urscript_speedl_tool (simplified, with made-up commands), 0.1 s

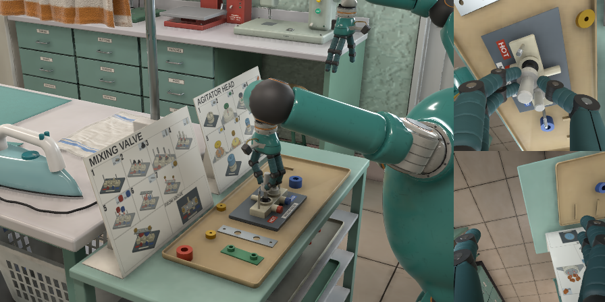R 371 475 1801, 0 100 0, -61 0 -80, 126, tips 0 -75 146, 12 74 147, -12 74 147. L 107 695 1389, 3 100 -1, -65 2 76, 20, tips 0 19 145, 12 -18 146, -12 -19 146. Base. Camera 798, 0 40 92, 100 0 0

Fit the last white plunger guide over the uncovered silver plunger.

right: speedl(in_tool([0.000, 0.000, 0.000, 0.00, 0.00, 0.00]), a=5)
right: rq_move(0)
right: set_thumb([0.000, 0.000, 0.000])
right: set_index([0.000, 0.000, 0.000])
right: set_middle([0.000, 0.000, 0.000])
left: speedl(in_tool([0.004, 0.008, 0.008, 0.13, 0.04, 0.02]), a=5)
left: rq_move(244)
left: set_thumb([0.000, 0.000, 0.000])
left: set_index([0.000, 0.000, 0.000])
left: set_middle([0.000, 0.000, 0.000])
set_base([0.000, 0.000, 0.00])
